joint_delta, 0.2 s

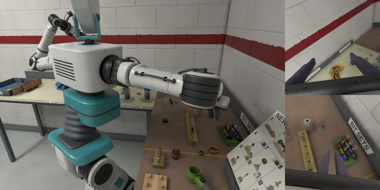R joints 68 100 -83 119 -106 44 22, 439 -467 117, 55 3 -84, 6 -100 0, 18. L joints -27 72 93 131 -96 96 11, 358 482 468, 88 15 -45, 4 -97 -24, 128. Torso joints 327. Base. Camera -379 -713 564, 69 62 -38, 66 -75 -2

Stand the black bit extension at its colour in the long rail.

R488540485605423497598504 L500500500500500500500500 B500500500
